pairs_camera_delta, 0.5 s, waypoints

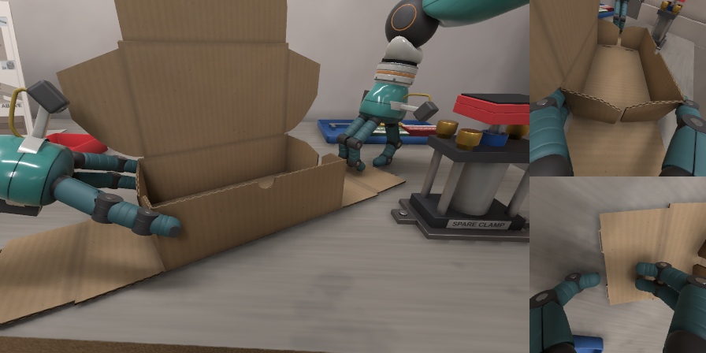R 186 -16 468, -15 92 37, -86 6 -51, 43, tips 0 -31 129, 12 30 131, -12 30 130. L -124 22 296, 82 24 53, 47 27 -84, 126, tips 0 85 139, 12 -69 148, -12 -70 147. Base. Head -22 27. Camera 199, 0 -89 -45

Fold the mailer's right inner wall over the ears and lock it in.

R: position x=-8 y=+7 z=-4 rotation rx=-0.1 ry=-0.1 rz=+0.0 grip=+1 thumb thumb_x=+0 thumb_y=+0 thumb_z=+1 index index_x=+0 index_y=+0 index_z=-1 middle middle_x=+0 middle_y=+0 middle_z=+0 | L: position x=-1 y=+5 z=+0 rotation rx=-1.5 ry=+0.0 rz=-0.4 grip=-4 thumb thumb_x=+0 thumb_y=-20 thumb_z=+8 index index_x=+0 index_y=+16 index_z=+4 middle middle_x=+0 middle_y=+23 middle_z=+4 | base forward=+0 left=+0 turn_left=+0.0
